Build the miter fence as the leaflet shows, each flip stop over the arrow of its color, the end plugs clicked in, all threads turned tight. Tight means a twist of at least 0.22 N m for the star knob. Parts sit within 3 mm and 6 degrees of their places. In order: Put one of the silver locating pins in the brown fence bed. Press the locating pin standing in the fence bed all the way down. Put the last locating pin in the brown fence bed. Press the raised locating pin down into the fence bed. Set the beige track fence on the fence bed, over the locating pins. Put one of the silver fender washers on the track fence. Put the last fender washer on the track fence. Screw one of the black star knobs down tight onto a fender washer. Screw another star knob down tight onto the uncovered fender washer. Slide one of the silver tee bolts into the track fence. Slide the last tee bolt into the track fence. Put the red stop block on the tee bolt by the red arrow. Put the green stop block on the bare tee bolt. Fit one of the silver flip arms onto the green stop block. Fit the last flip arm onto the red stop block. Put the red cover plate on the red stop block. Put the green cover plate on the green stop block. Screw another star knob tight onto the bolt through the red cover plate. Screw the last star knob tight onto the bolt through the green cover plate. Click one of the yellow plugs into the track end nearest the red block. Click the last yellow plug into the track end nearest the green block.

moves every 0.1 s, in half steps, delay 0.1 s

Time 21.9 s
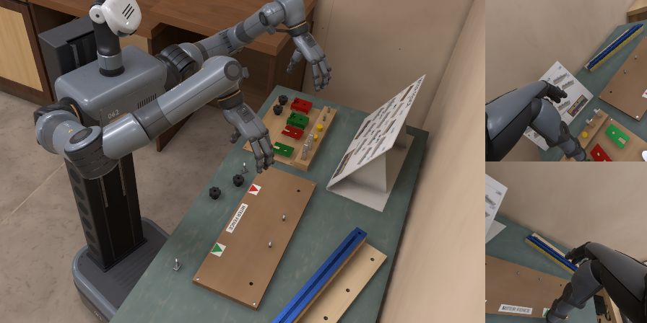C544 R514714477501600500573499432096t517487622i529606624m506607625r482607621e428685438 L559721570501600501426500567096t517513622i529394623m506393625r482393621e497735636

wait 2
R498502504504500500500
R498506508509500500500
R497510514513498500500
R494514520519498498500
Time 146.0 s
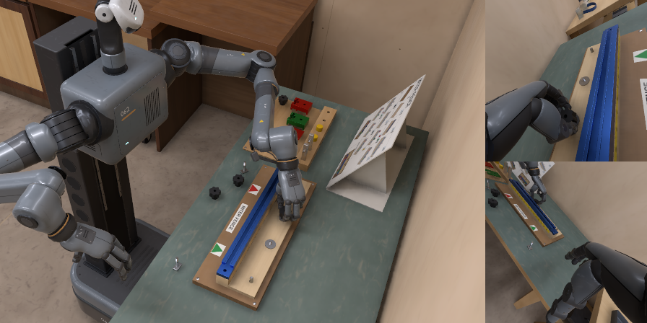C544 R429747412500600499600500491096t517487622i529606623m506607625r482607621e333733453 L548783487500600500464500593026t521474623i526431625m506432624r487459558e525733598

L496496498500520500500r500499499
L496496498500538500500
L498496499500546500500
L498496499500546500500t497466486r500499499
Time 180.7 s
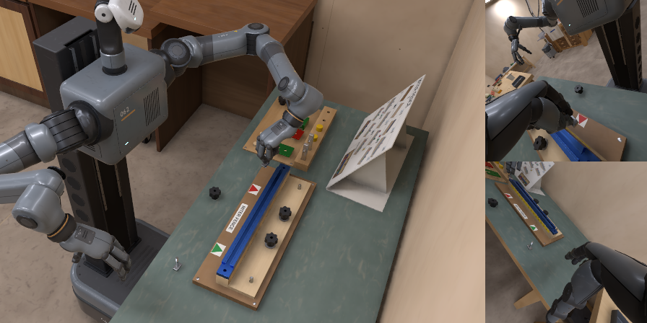C544 R429747412500600499600500491096t517487622i529606623m506607625r482607621e333733453 L535763524497600498579504561000t517458623i524443625m506449624r487458559e520717615

L569520536497474501500t500496499
L546526528497482501500r500500501e495498513
L520524513
L505520503
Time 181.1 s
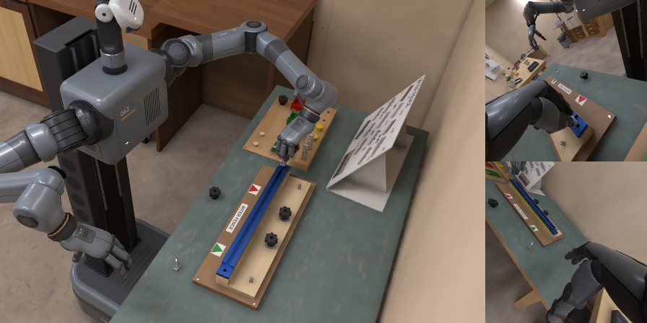C544 R429747413500600499600500491096t517487622i529606623m506607625r482607621e333733453 L549767531497600495567506574000t517458624i524443625m506449624r487458558e518717618

L498520499
L498516499
hold
hold
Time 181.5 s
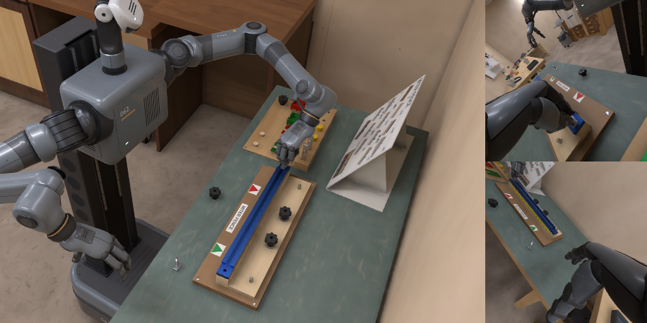C544 R429747412500600499600500491096t517487622i529606623m506607625r482607621e333733453 L549771531497600495567505574000t517458624i524443625m506449624r487458559e518718618

hold
hold
hold
hold
L501500498504502502500
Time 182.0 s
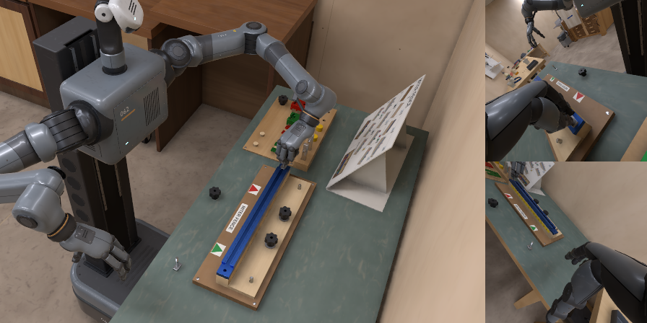C544 R429747412500600499600500491096t517487622i529606623m506607625r482607621e333733453 L549771531497600495567505574000t517458624i524443625m506449624r487458559e518718618

L502500496504506505500
L505500496507508508500
L505500496509510509500
L504500497508510506500
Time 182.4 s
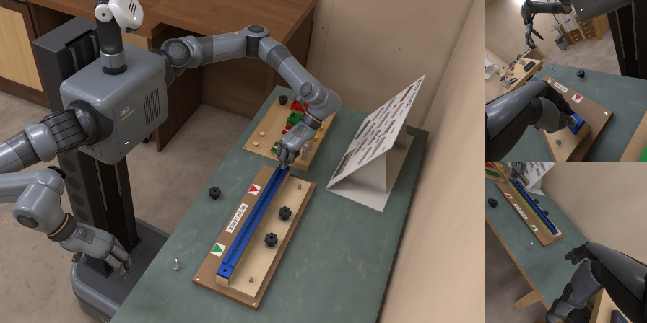C544 R429747412500600499600500491096t517487622i529606623m506607625r482607621e333733453 L549771530492600500570505571000t517458624i524443625m506449624r487458559e520720615

L502500496506506505500
L500500496
L498498495
L500498496
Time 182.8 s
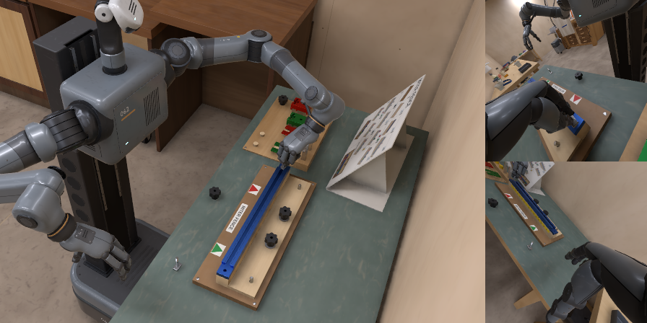C544 R429747412500600499600500491096t517487622i529606623m506607625r482607621e333733453 L549771530489599504572506569000t517458624i524443625m506449624r487458559e522721610

L500500496
L500500496500498500500
L497500496500492500500
L495498497498482499500
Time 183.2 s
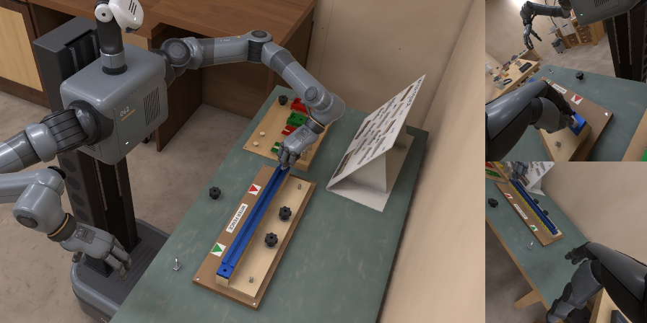C544 R429747412500600499600500491096t517487622i529606623m506607625r482607621e333733453 L549771529489599504571505570000t517458624i524443625m506449624r487458559e522721610

L492498498498478499500
L494500499500482500500
L496500498500490500500
hold
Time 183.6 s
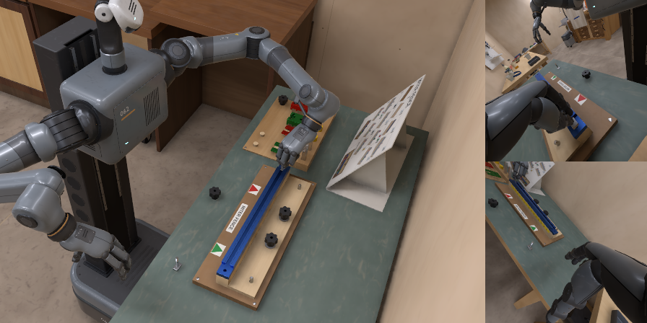C544 R429747413500600499600500491096t517487622i529606623m506607625r482607621e333733453 L548771528489599502562505579000t517458624i524443625m506449624r487458559e521720614

hold
hold
L497500494500502500500
L495500488
L491500482499502502500
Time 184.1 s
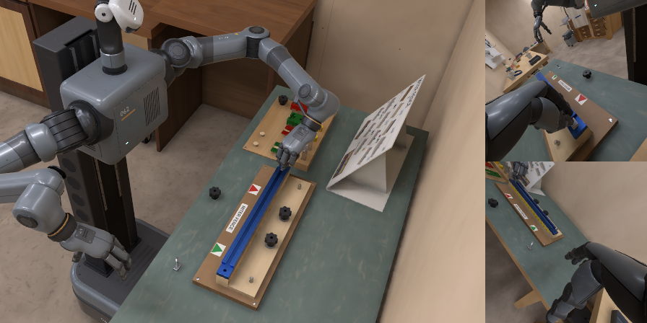C544 R429747413500600499600500491096t517487622i529606623m506607625r482607621e333733453 L548771528489599502561505579000t517459624i524444625m506450623r487458559e521720614

L488500471t501494498
L480500456500502500500t501491497
R497502496 L471502442t500487496i500501500m500501500r500500499e512504472
L466504435t500481495i500501499e514506464
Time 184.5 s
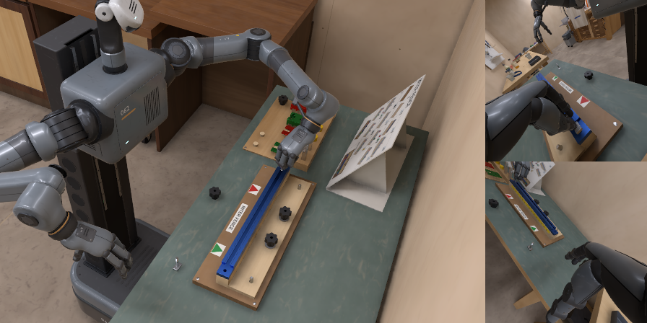C544 R430747413500600499600500491096t517487622i529606623m506607625r482607621e333733453 L547771524489599502562505578006t517471626i524447624m506451623r487458559e522721612

L469502443500502500500i500501499e512506468
L478498464i500502499r500500499
R503498504 L489500483
L497500492
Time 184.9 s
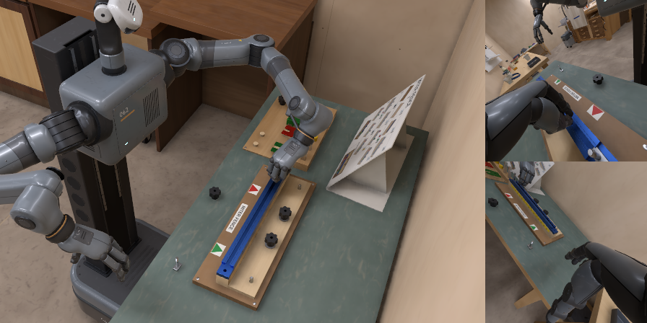C544 R428748412500600500600500491096t517487622i529606623m506607625r482607621e332734453 L540771512489599502563505577000t516458623i524446624m506450624r487458558e524722605

R504500500 L501502498
L500500500500498500500t501497499i500500501m500501500r500500501
Li500500501r500501502
R497500501 Li500501500
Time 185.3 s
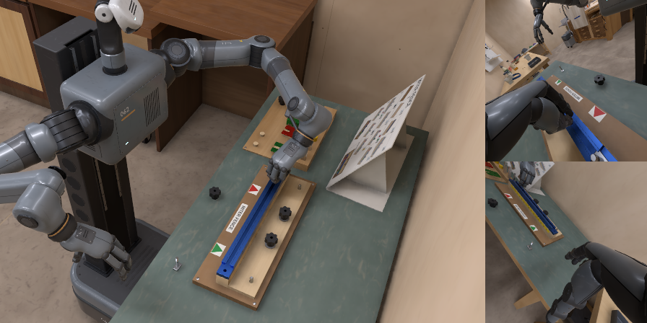C544 R429747412500600499600500491096t517487622i529606623m506607625r482607621e333733453 L540771511489599502563506578000t516458623i524446624m506450624r487458558e524722604

L500500500r500501502
Lr500500502
Lt500498499i500500499m500500499r500500502
Lt500503500i500496500m500495500r500500503
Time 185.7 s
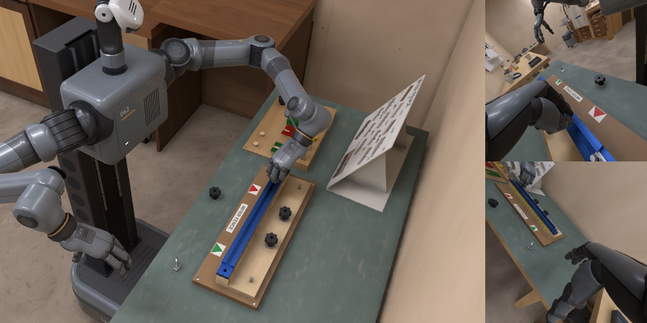C544 R429747412500600499600500491096t517487622i529606623m506607625r482607621e333733453 L540771511489599502562506578000t517458623i524446624m506449624r487459560e524722604

Lt500509500i501492500m500489500r500501505
Lt500511501i501491501m500488501r500501505
hold
Lt500505500
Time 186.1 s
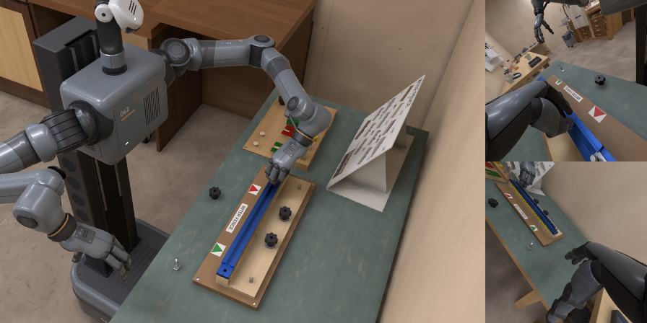C544 R429747412500600499600500491096t517487622i529606623m506607625r482607621e333733453 L540771511489599502562506578009t517465623i525439624m506440624r487460565e524722604

Li500499500
hold
hold
hold
L500484500t500503500i500497500m500497500
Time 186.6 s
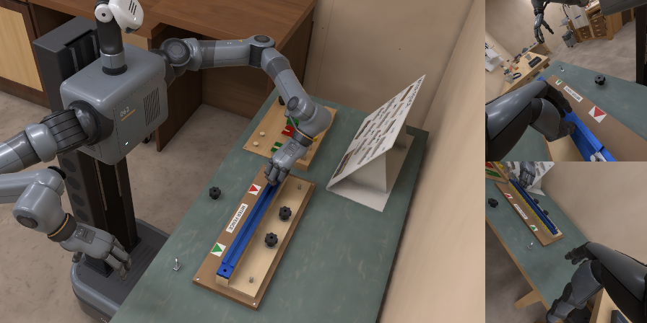C544 R429747412500600499600500491096t517487622i529606623m506607625r482607621e333733453 L540771511489599502562506578017t517470623i525436625m506436625r487460566e524722604

L500466500
L501460503
L499466502
L500478500
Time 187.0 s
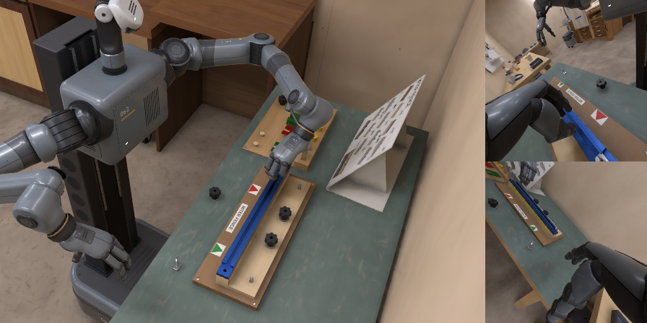C544 R429747412500600499600500491096t517487622i529606623m506607625r482607621e333733453 L540765511489599502562506578023t517473623i525434625m506434625r487460566e524720605

hold
hold
hold
hold
L506500514499500497500
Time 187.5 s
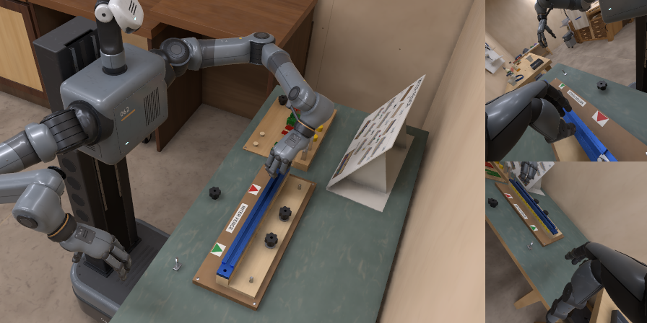C544 R429747412500600499600500491096t517487622i529606623m506607625r482607621e333733453 L540763511489599501562506578023t517473623i525434625m506434625r487460566e524719604

L514500530498500495500
L519500541499500493500
L521500547499500493500e485484533
L523500548497500492500
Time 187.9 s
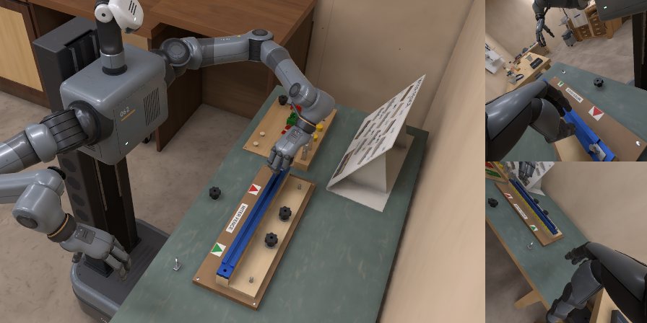C544 R429747412500600499600500491096t517487622i529606623m506607625r482607621e333733453 L543763516492600501562504578023t517473623i525434625m506433625r487460566e523719609

L521500547497500492500
L517500540499500493500
L515500532499500493500
L509500518
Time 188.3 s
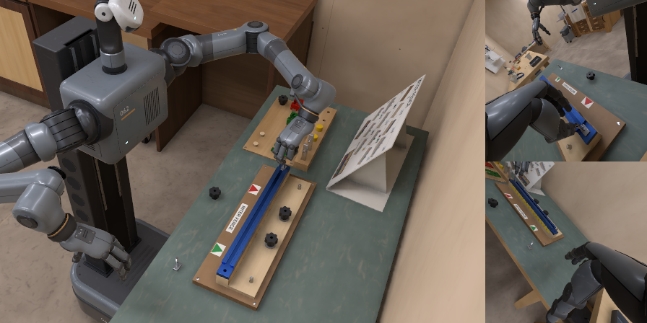C544 R429747412500600499600500491096t517487622i529606623m506607625r482607621e333733453 L547763526498600500563501578023t517473623i525434625m506433625r487460566e519716616

hold
hold
hold
hold
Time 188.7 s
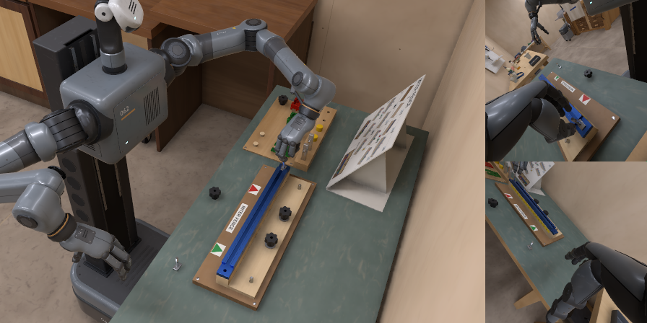C544 R429747412500600499600500491096t517487622i529606623m506607625r482607621e333733453 L549763529500600499563500578023t517473623i525434625m506433625r487460566e519715618

hold
L499518502
L497534501
L496542500
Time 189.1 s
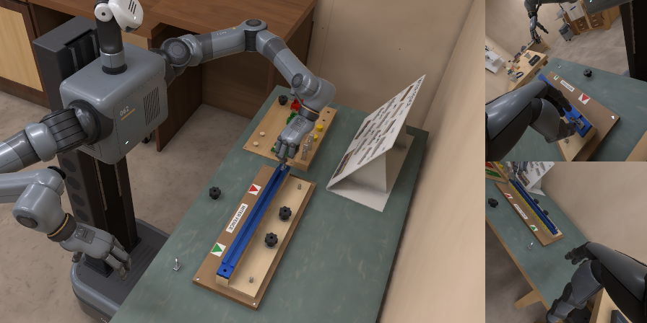C544 R429747412500600499600500491096t517487622i529606623m506607625r482607621e333733453 L548766529500600499563500578023t517473623i525434625m506433625r487460566e519716618

L497538501
L497524501
hold
hold
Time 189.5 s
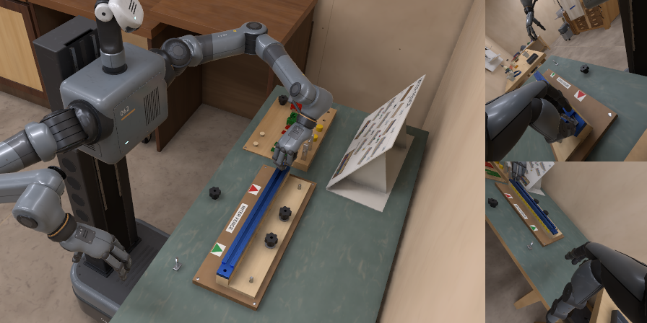C544 R429747412500600499600500491096t517487622i529606623m506607625r482607621e333733453 L548772529500600499563500578023t517473623i525434625m506433625r487460566e518718618

L500500500t500497500i500503500m500503500
Lt500495500i499505500m500506500
Li499505500
Lt500496500i499506500m500506500
Lt500496500i499506500m500506500
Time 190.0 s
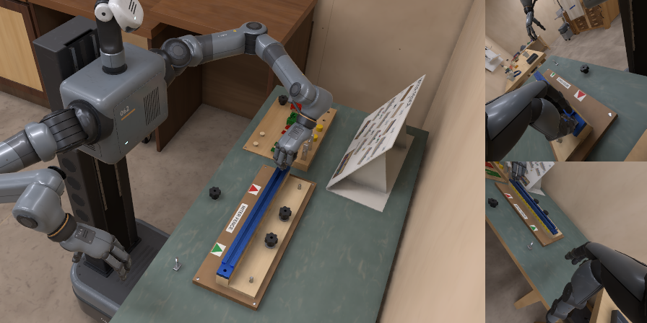C544 R429747412500600499600500491096t517487622i529606623m506607625r482607621e333733453 L548772529500600499563500578014t517468623i525438625m506439625r487460566e518718618

Lt500496500i499506500m500506500
Lt500496500i499506499m500506499
Lt500496500i499506499m500506499
Lt500496500i500504500
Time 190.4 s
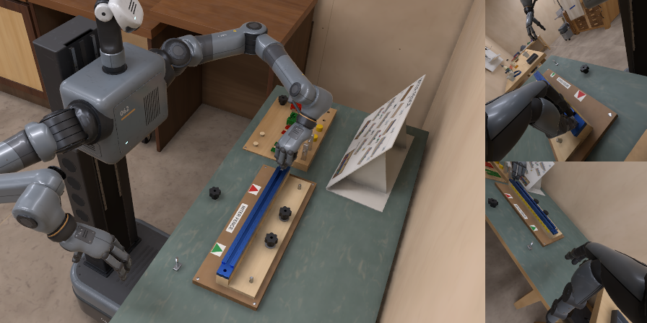C544 R429747412500600499600500491096t517487622i529606623m506607625r482607621e333733453 L548772529500600499563500578002t517464623i524445625m506446625r487460566e518718618

Lt500499500i500501500m500500499
Lt501495498i500501499m500501499r500500499
Lt501493497i500502498m500502498r500500497
hold
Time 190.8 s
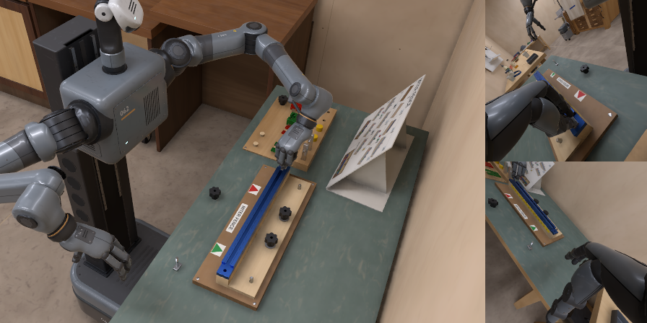C544 R429747412500600499600500491096t517487622i529606623m506607625r482607621e333733453 L548772529500600499563500578000t517463623i524447625m506447624r487460566e518718618

Lt501494498i500504499m500504499r500500497
Lr500500497
hold
Lr500500497
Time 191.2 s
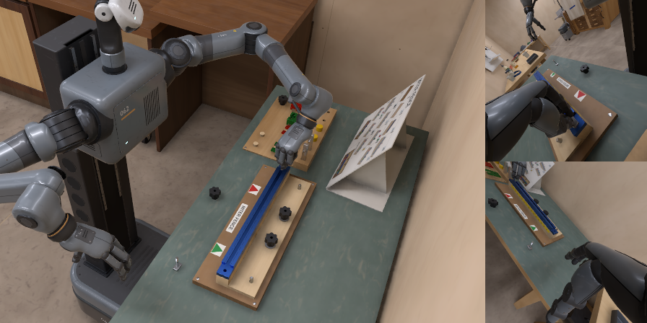C544 R429747412500600499600500491096t517487622i529606623m506607625r482607621e333733453 L548772529500600499563500578000t517462623i524447624m506448624r487460562e518718618

hold
L498500495500498500500r500500497
L496498491
L495498488500498500500
L493500487r500499499
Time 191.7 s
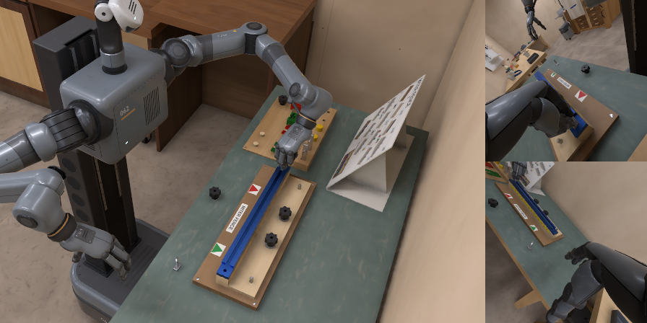C544 R429747412500600499600500491096t517487622i529606623m506607625r482607621e333733453 L547772528500600499562500578000t517462623i524447625m506448624r487460558e519718618

L490500481e506496492
L484498469500500500500
L478500455t500491498r500498499
R498502495 L472502441
